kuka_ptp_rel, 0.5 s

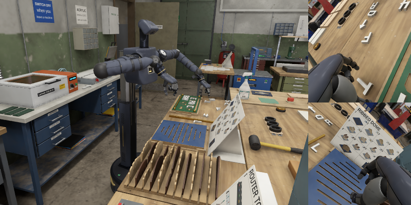R joints 82 86 -71 134 77 -67 34, 426 -290 271, 0 0 -100, 96 29 0, 19, tips 15 23 125, 15 71 125, 6 44 74, -10 40 66, -21 39 59. L joints 47 92 -77 105 90 -23 -9, 439 456 72, 1 -1 -100, -95 32 -1, 52, tips 15 -1 124, 15 -92 125, 6 -44 74, -10 -40 66, -21 -39 59. Torso joints 780. Base. Camera 961 -1477 653, -46 83 -32, 87 49 2

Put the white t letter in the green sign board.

R: PTP_REL {A1 0.00, A2 0.06, A3 0.01, A4 0.05, A5 0.01, A6 0.02, A7 0.00}
R: GRIP(19.6)
L: PTP_REL {A1 -1.54, A2 -5.26, A3 0.87, A4 -0.21, A5 -40.49, A6 -8.69, A7 56.59}
L: GRIP(52.1)
